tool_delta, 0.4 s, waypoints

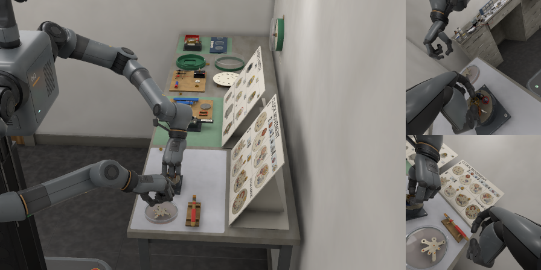R -114 979 1125, 30 95 8, 92 -31 25, 3, tips 17 32 107, 25 60 109, 6 44 74, -13 40 66. L -107 1048 1339, 0 100 1, 16 -1 99, 7, tips 17 -29 107, 25 -61 109, 6 -44 68, -13 -41 60. Base. Camera 1092, 0 55 84, 100 -1 0

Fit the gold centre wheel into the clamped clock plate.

R500500500501501500501t500499500i500500500m500500500r500500500 L500500500500500500499t499500500i500501500m500500500r500500500 B500500500
